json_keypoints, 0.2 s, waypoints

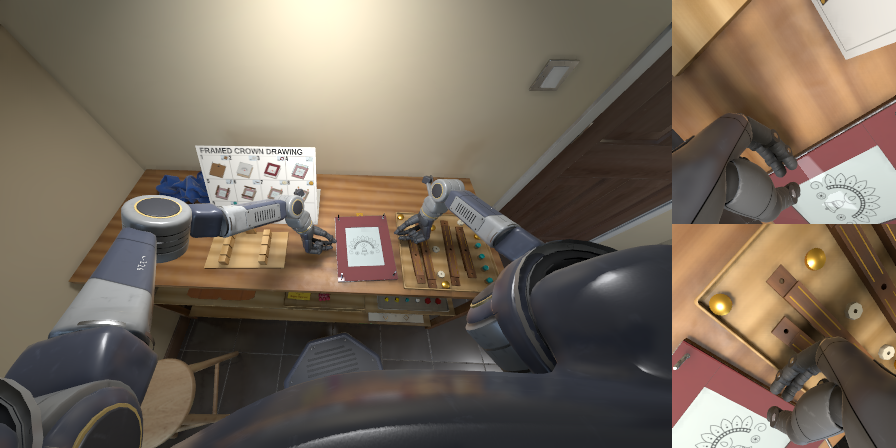R 449 -336 871, 7 75 -65, -19 -63 -75, 12, tips 15 33 124, 24 60 125, 6 60 125, -10 40 66, -21 40 59. L 469 -84 869, -22 -82 -53, 0 -54 84, 11, tips 15 -34 124, 24 -60 125, 7 -60 125, -10 -42 59, -22 -40 53. Base. Head -13 57. Camera 102 -18 1576, 52 -12 -84, -22 -97 0
{"right": {"points": [440.4, -426.6, 949.1, 452.0, -326.1, 882.7, 445.9, -346.0, 859.0], "thumb": [15.1, 33.3, 124.4], "index": [23.5, 59.6, 125.4], "middle": [6.0, 60.2, 125.4], "ring": [-9.7, 40.0, 65.7], "little": [-21.1, 39.5, 59.4]}, "left": {"points": [495.6, 14.8, 932.8, 469.1, -92.0, 882.5, 469.1, -75.0, 856.0], "thumb": [14.7, -33.5, 124.0], "index": [23.6, -59.8, 124.8], "middle": [6.5, -60.1, 125.2], "ring": [-9.7, -41.5, 59.3], "little": [-21.7, -40.1, 53.2]}, "base": [0.0, 0.0, 0.000], "head": [-0.227, 1.000]}

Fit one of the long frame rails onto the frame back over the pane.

{"right": {"points": [443.3, -424.9, 964.6, 451.0, -325.5, 896.0, 445.8, -346.2, 872.7], "thumb": [15.1, 33.4, 124.4], "index": [23.6, 59.5, 125.9], "middle": [6.0, 59.9, 125.5], "ring": [-9.7, 39.8, 65.6], "little": [-20.8, 39.6, 59.5]}, "left": {"points": [495.8, 21.7, 950.7, 466.9, -82.5, 896.3, 467.9, -64.5, 870.5], "thumb": [14.8, -32.8, 124.0], "index": [23.6, -60.3, 124.9], "middle": [6.6, -60.3, 125.3], "ring": [-9.7, -40.0, 64.9], "little": [-21.0, -39.7, 57.9]}, "base": [-0.1, 0.0, 0.000], "head": [-0.225, 0.999]}
